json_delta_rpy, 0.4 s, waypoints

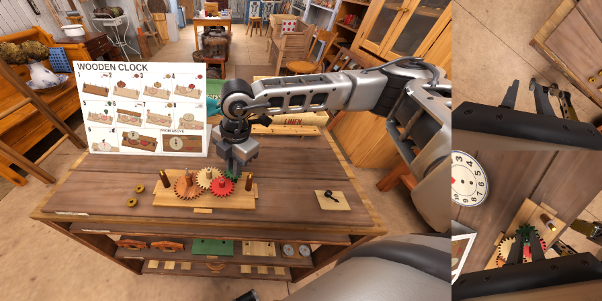R 384 -167 95, 0 0 -100, -94 -34 0, 15. L 414 391 188, 0 0 -100, 4 -100 0, 32. Base. Head -23 45. Camera 115 -31 466, 65 -27 -71, -39 -92 0

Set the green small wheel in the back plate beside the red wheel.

{"right": {"position": {"x": -0.1, "y": -0.1, "z": -6.9}, "grip": 0.29}, "base": {"forward": 0.1, "left": 0.0, "turn_left": 0.0}, "head": {"pan": 0.1, "tilt": 0.0}}
